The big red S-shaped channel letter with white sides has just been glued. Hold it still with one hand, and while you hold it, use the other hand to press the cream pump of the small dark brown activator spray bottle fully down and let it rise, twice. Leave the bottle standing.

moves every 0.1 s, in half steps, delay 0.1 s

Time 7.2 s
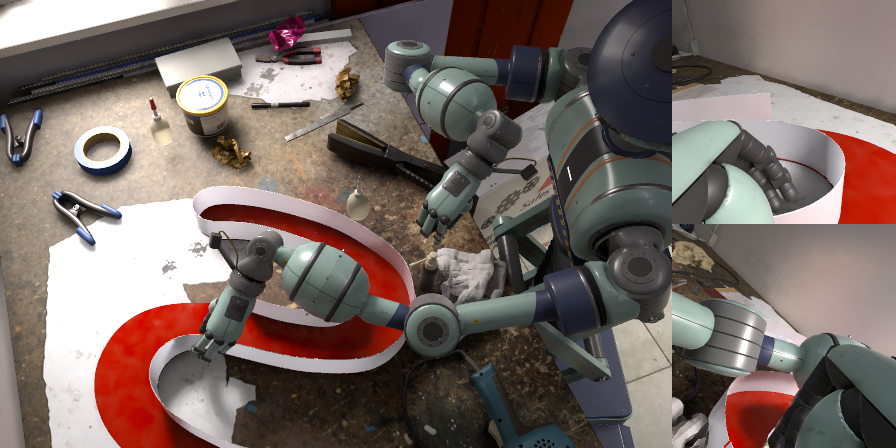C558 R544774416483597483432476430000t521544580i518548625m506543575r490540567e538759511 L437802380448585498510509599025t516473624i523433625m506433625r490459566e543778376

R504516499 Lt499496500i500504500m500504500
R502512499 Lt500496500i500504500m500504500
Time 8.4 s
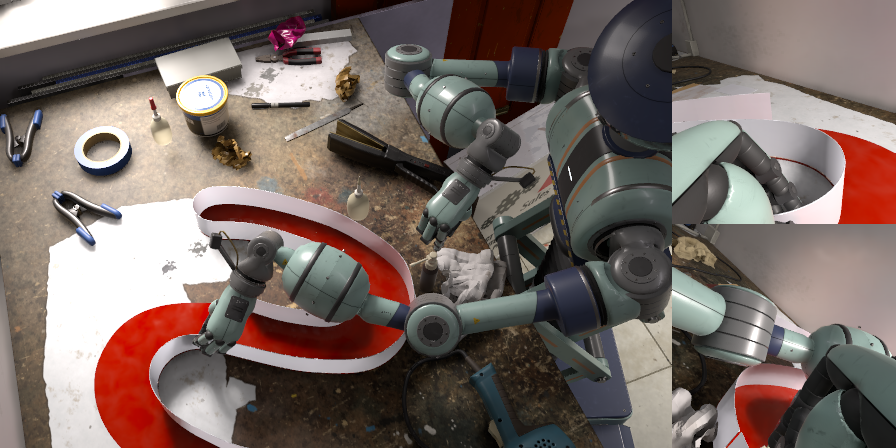C558 R545779416483597483432476430000t521544580i518548625m506543575r490540567e538763512 L437802380448586498510509599002t515465625i524448625m506448625r490459565e543778377

Lt501486496i499504499
Lm500504498r500500497
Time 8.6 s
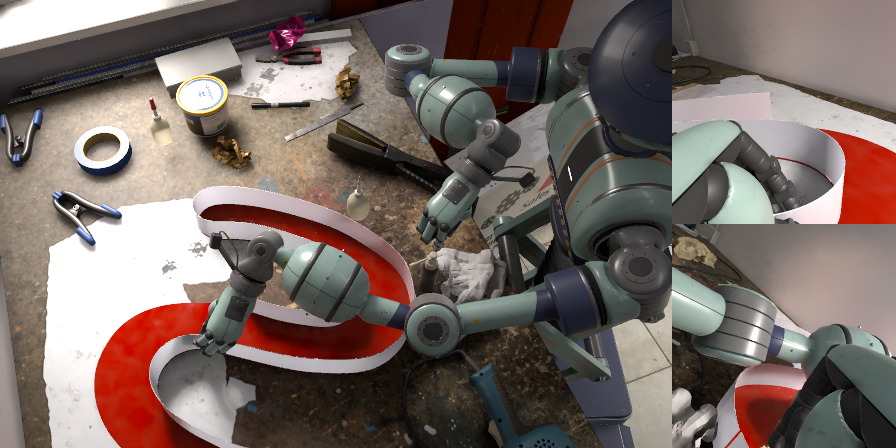C558 R545779416483597483432476430000t521544580i518548625m506543575r490540567e538763512 L437803380448586498510509599000t515463624i523448624m506448624r490459564e543778377

Lm500504498r500500497
Lt501489496
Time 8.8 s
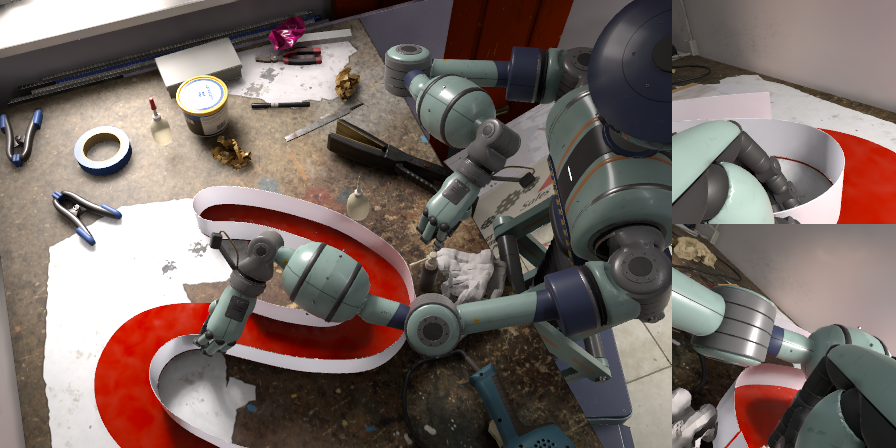C558 R545779416483597483432476430000t521544580i518548625m506543575r490540567e538763512 L437803380448586498510509599000t515462624i523448625m506448624r490459562e543778377

Lr500500497
hold
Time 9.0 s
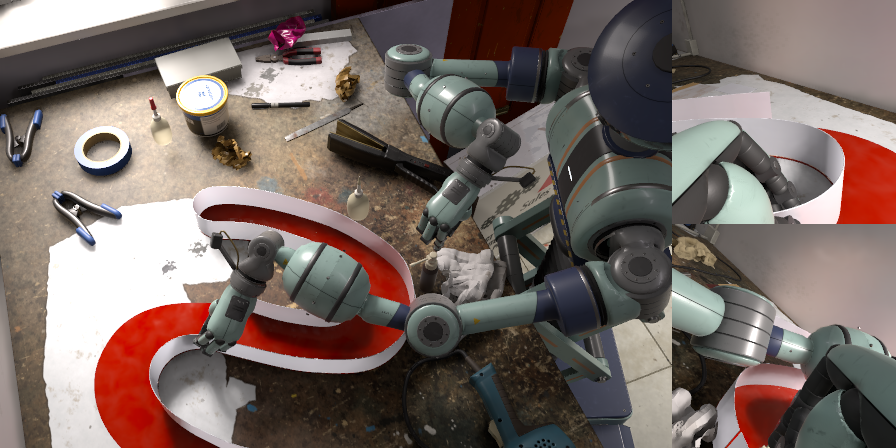C558 R545779416483597483432476430000t521544580i518548625m506543575r490540567e538763512 L437803380448585498510509599000t515461624i523448625m506448624r490458560e543778377

hold
R500504498 Lr500499497
R500510498
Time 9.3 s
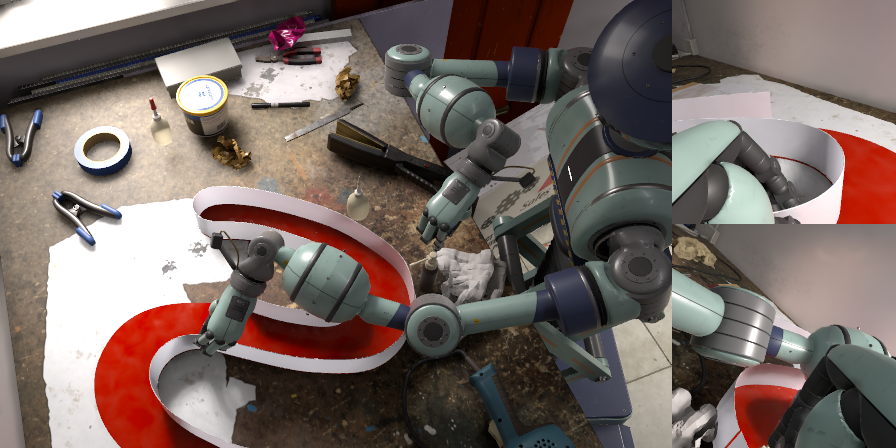C558 R545779416483597483432476430000t521544580i518548625m506543575r490540567e538763512 L437803380448585498510509599000t516461624i523448625m506448624r490458558e543778377

R500516498
R502518499
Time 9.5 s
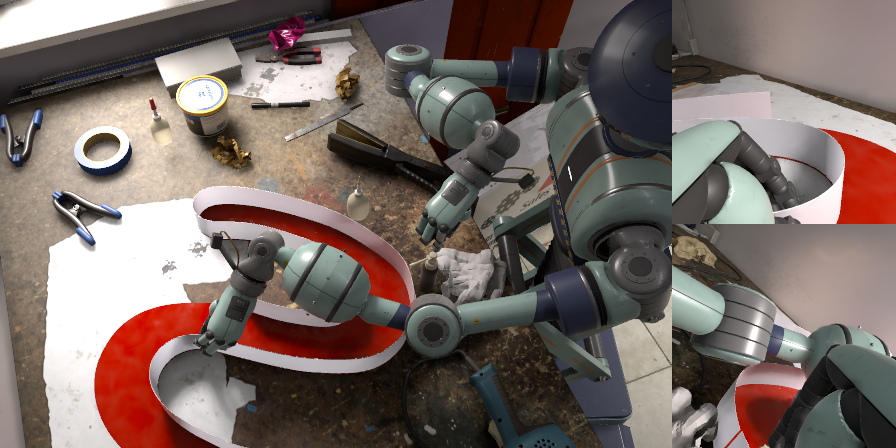C558 R545780416483597483433476430000t521544580i518548625m506543575r490540567e538763512 L437803380448585498510509599000t516461624i523448625m506448624r490458556e543778377

R502520499
R502520499
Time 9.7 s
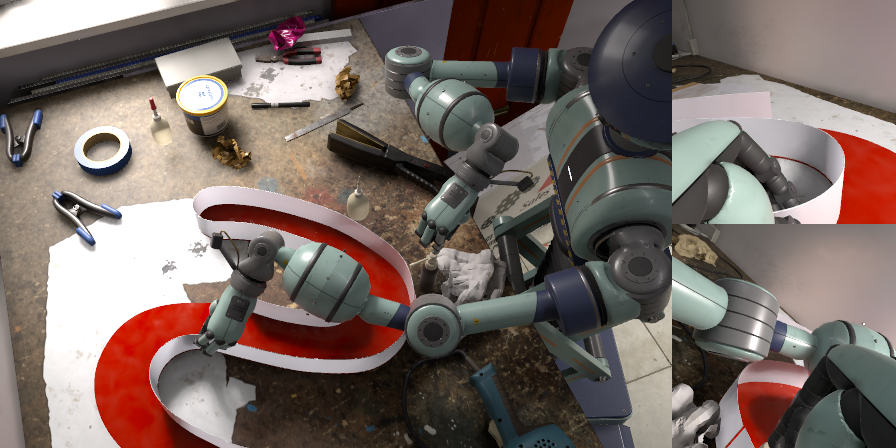C558 R545782416483597483433476430000t521544580i518548625m506543575r490540567e538765512 L437803380448585498510509599000t516461624i523448625m506448624r490457556e543778377

R502518500
R502522500i499501500
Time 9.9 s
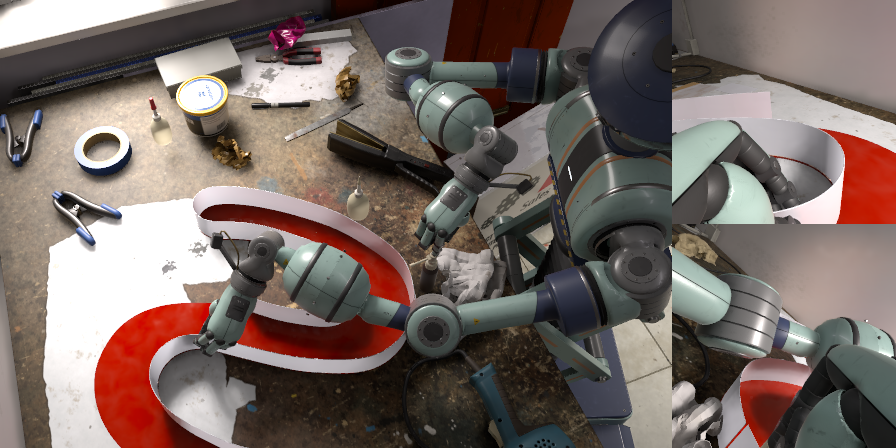C558 R545783416483597482433475430000t521544580i518547624m506543575r490540567e539766512 L437803380448585498510509599000t516461624i523448625m506448624r490457556e543778376

R500524498
R500524498
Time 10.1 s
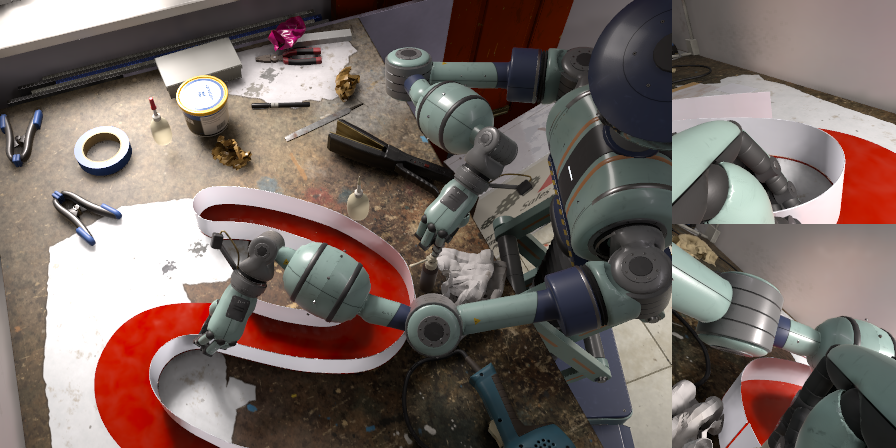C558 R545784416482597482433475431000t521544580i518548624m506543575r490540567e539767513 L437803380448585498510509599000t516461624i523448625m506448624r490457556e543778377

Ri500501500e503528513 Lt499490497i499504498r500499500
hold
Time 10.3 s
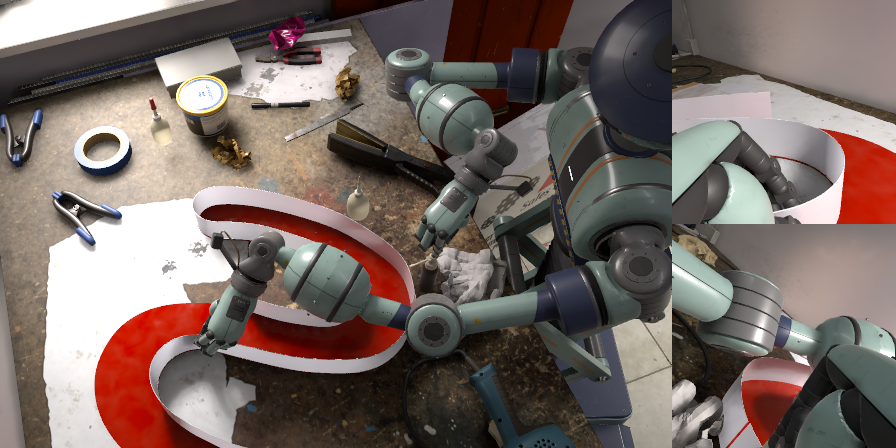C558 R545784415482597481433474431000t521544580i517547624m506543575r490540567e539767513 L437803380448585498510509599000t516461624i523448625m506448624r490457556e543778377

R500522500
hold
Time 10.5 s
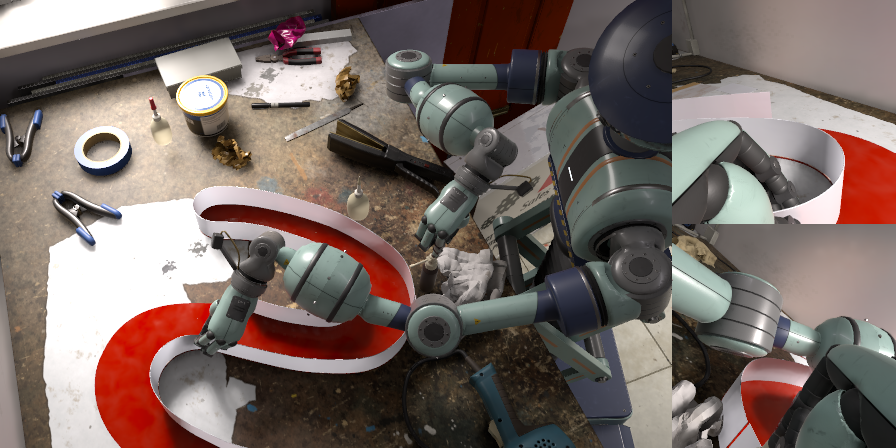C558 R545784415482597481433474431000t521544580i517547624m506543575r490540567e539768513 L437803380448585498510509599000t515461624i523448625m506448624r490457556e543779377

hold
R502514500
R502506500
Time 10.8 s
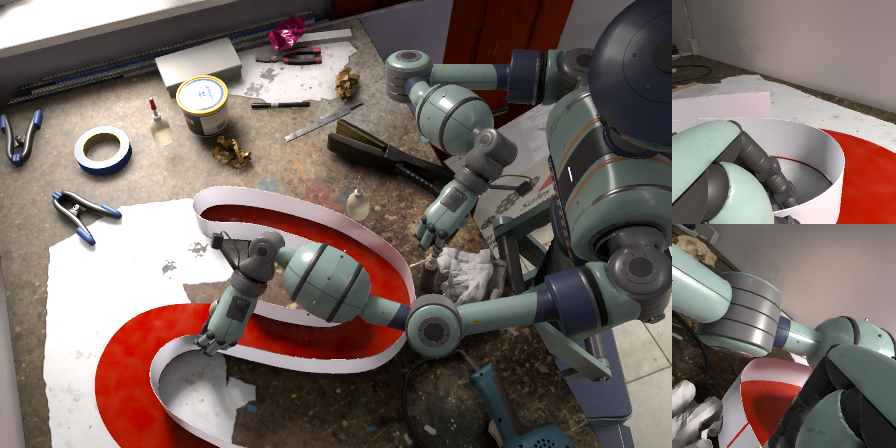C558 R545784415482597481433474431000t521544580i518546624m506543575r490540567e539768513 L437803380448585498510509599000t515461624i523448624m506448624r490457556e543779377

R502496500
R502490500i499502500
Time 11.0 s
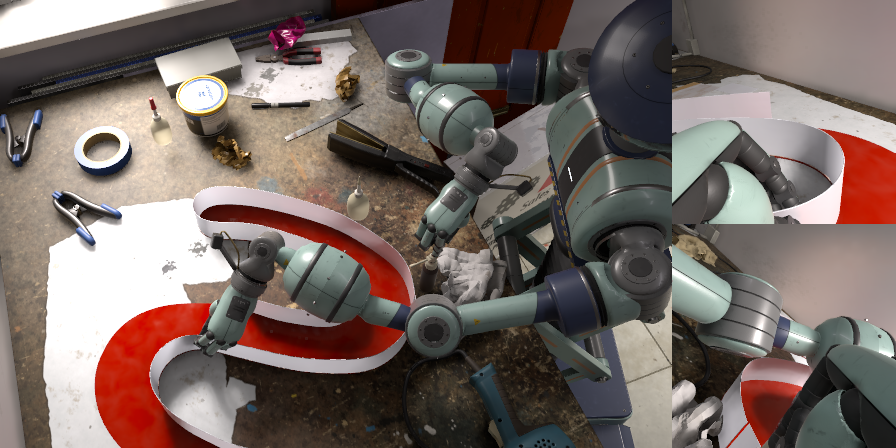C558 R545784415482597482433475431000t521544580i517547624m506543575r490540567e539767513 L437803380448585498510509599000t515461624i523448624m506448624r490457556e543779377

R502488500
R502484499500500500500i499502501
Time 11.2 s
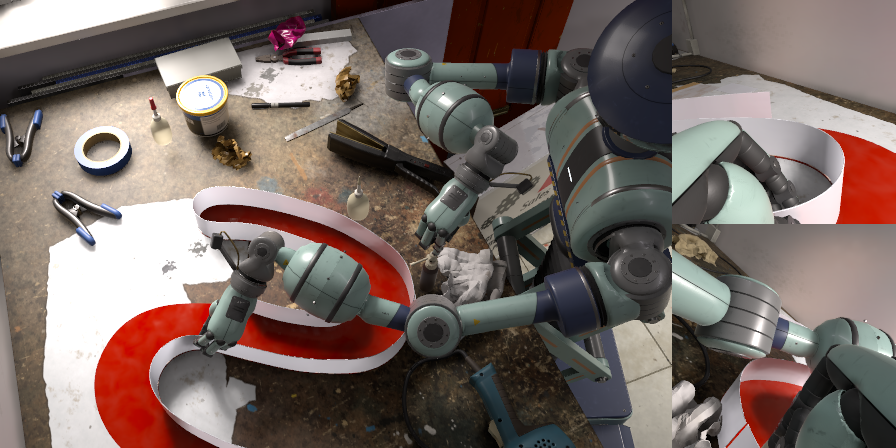C558 R545783416483597483433476430000t521544580i517546624m506543575r490540567e539766512 L437803380448585498510509599000t515461624i523448624m506448624r490457556e543779376

R502488499i500501500
Ri500502501
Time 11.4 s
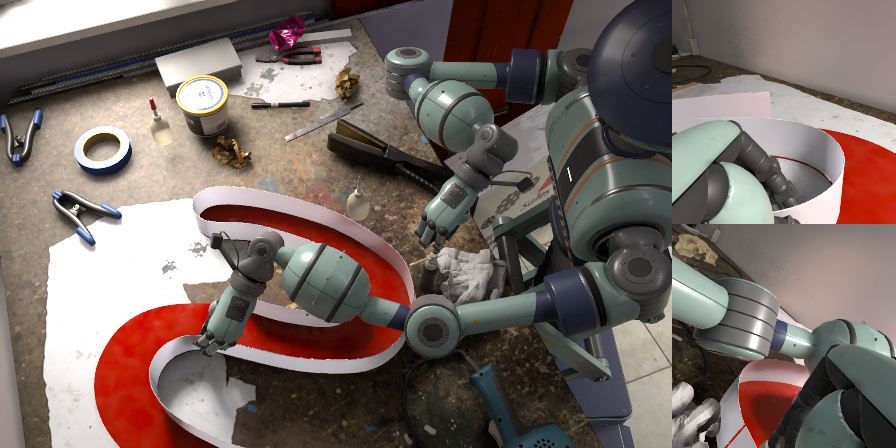C558 R545781416483597482433476430000t521544580i517546624m506543575r490540567e538765512 L437803380448585498510509599000t515461624i523448624m506448624r490456556e543779376

R502504499
R502512499i500501500
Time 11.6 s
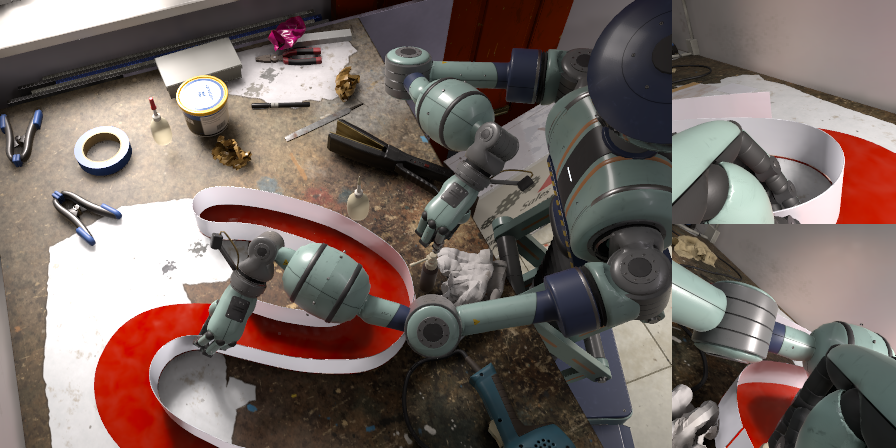C558 R545781416483597482433476430000t521544580i517547624m506543575r490540567e538765512 L437803380448585498510509599000t515461624i523448624m506448624r490456556e543779376

R502516499
R502518500
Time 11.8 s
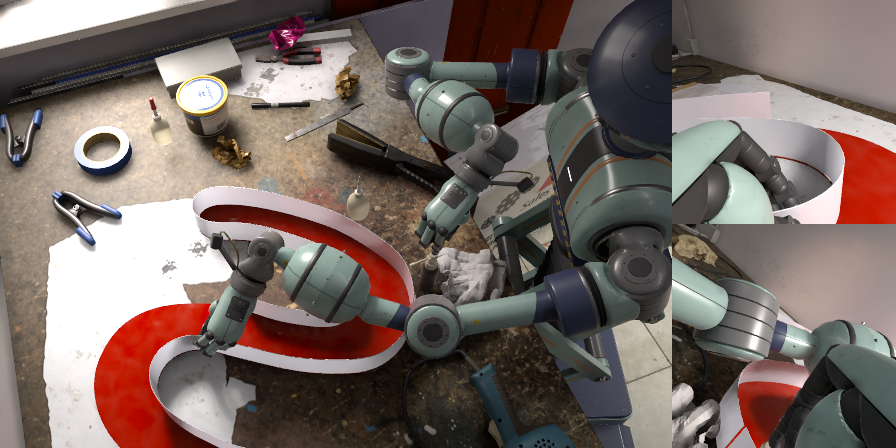C558 R545782416483597483433476430000t521544580i517548625m506543575r490540567e538766512 L437803380448585498510509599000t515461624i523448624m506448624r490456556e543779376

R502520500i499504501
R502524500i499504502
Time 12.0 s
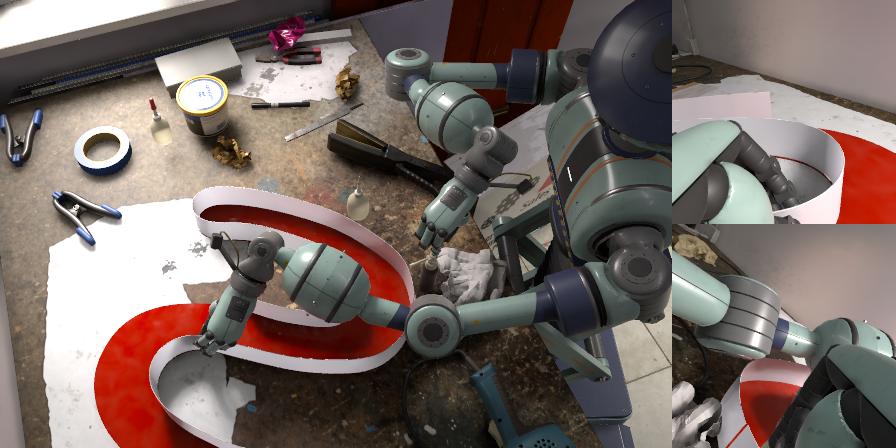C558 R545783415483597482433475430000t521544580i518548624m506543575r490540567e539766513 L437803380448585498510509599000t515461624i523448624m506448624r490456556e543779376

R502526500i500500501
R500526500i499504502
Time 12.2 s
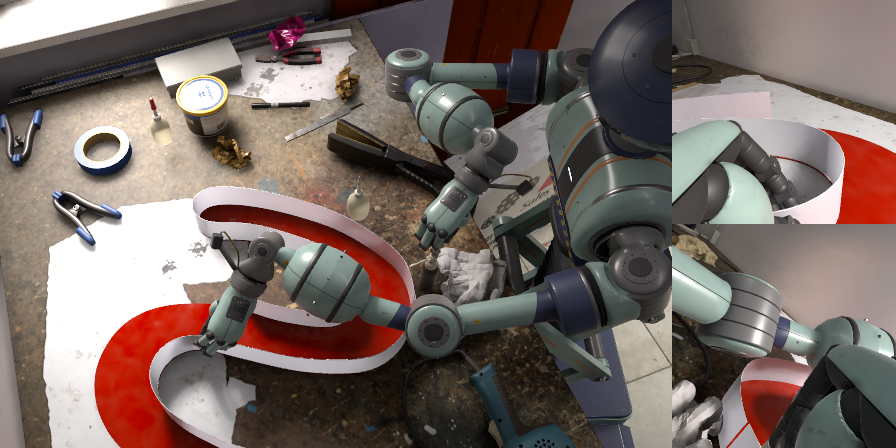C558 R545784416482597481433474431000t521544580i517548624m506543575r490540567e539767513 L437803380448585498510509599000t515461624i523448624m506448624r490456556e543779376

Ri500499500
hold
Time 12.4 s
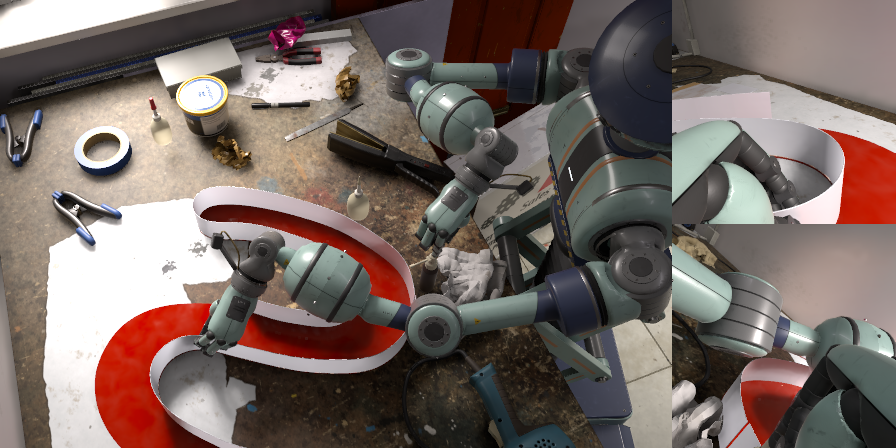C558 R545784416482596481433473431000t521544580i517548624m506543575r490540567e539768513 L437803380448585498510509599000t515461624i523448624m506448624r490456556e543779377

R499526498
hold
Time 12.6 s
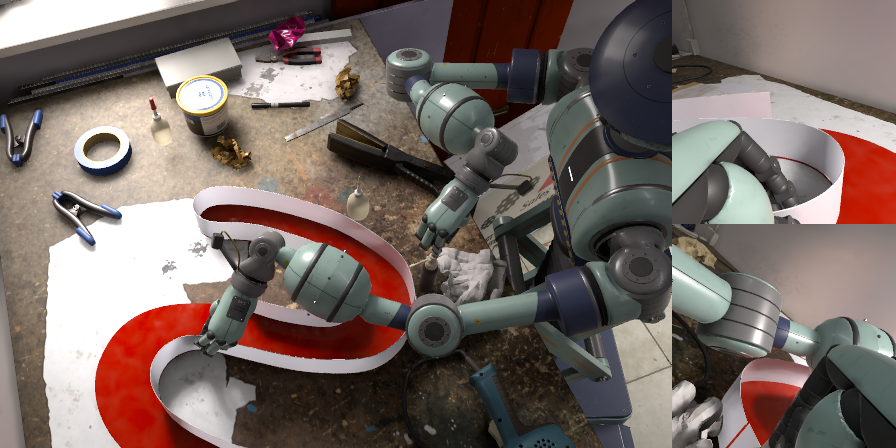C558 R545784416482596481433473431000t521544580i517547624m506543575r490540567e539768513 L437803380448585498510509599000t515461624i523448624m506448624r490456556e543779377

R500518500i500501500
R500510500
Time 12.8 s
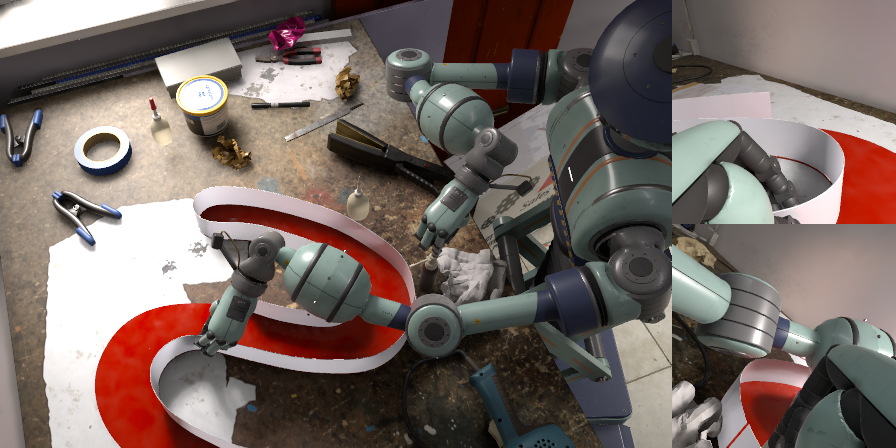C558 R545784415482596481433473431000t521544580i517547624m506543575r490540567e539768513 L437803380448585498510509599000t515461624i523448624m506448624r490456556e543779377

R500498498
R502490499i499502501
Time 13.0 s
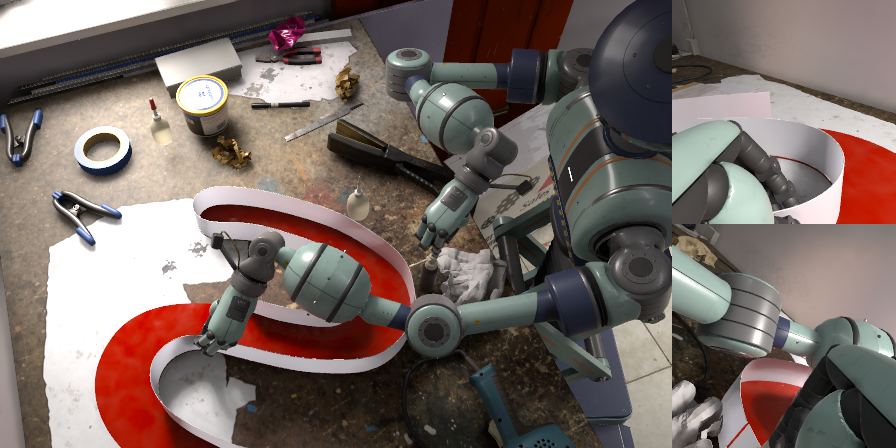C558 R545784416482597481433474431000t521544580i517548624m506543575r490540567e539767513 L437803380448585498510509599000t515461624i523448624m506448624r490456556e543779377

R502482500i499503501
R500472500i500499500
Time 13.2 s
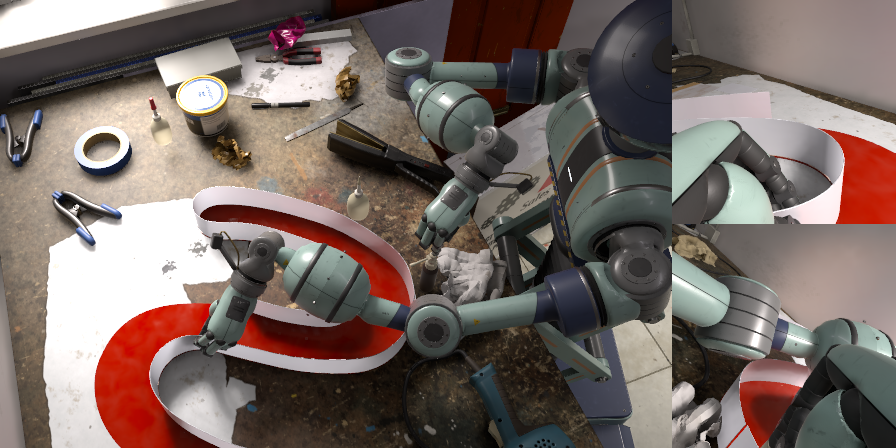C558 R545783416483597482433475430000t521544580i517548625m506543575r490540567e539766513 L437803380448585498510509599000t515461624i523448624m506448624r490456556e543779376

R502468499
R504470499e501496504
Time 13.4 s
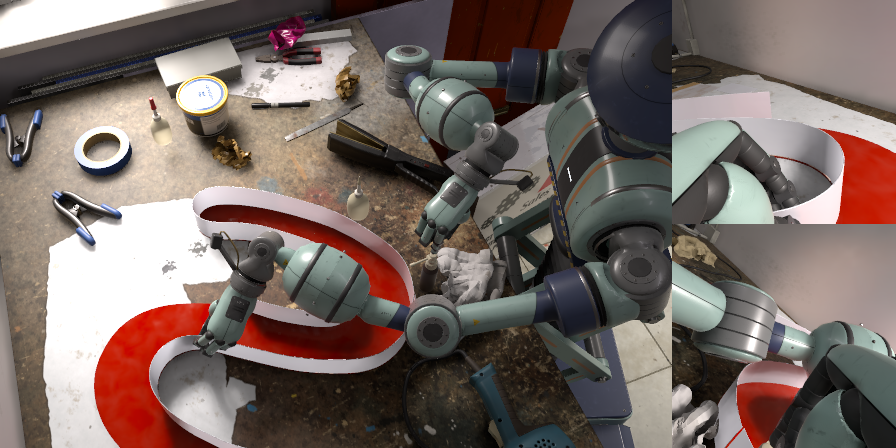C558 R544780416483597482433475430000t521544580i517550625m506543575r490540567e538764512 L437803380448585498510509599000t515461624i523448624m506448624r490456556e543779376

R502476499
R502484499
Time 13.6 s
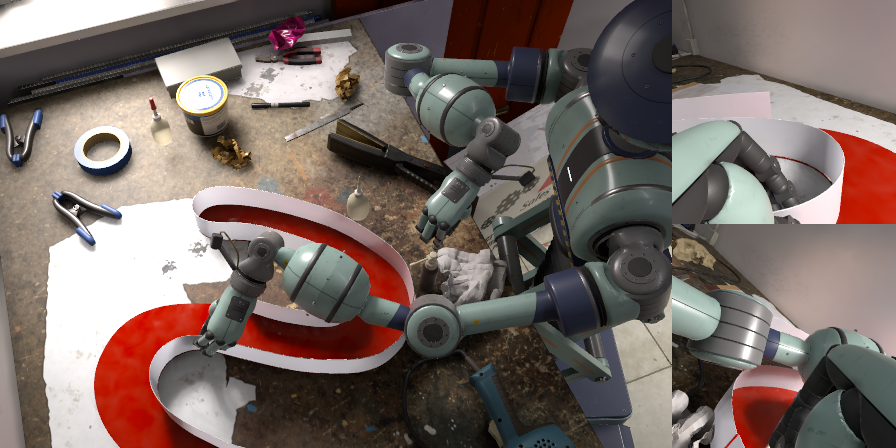C558 R545777416483597482433476430000t521544580i517548625m506543575r490540567e538762512 L437803380448585498510509599000t515461624i523448624m506448624r490456556e543778376

hold
R502496499
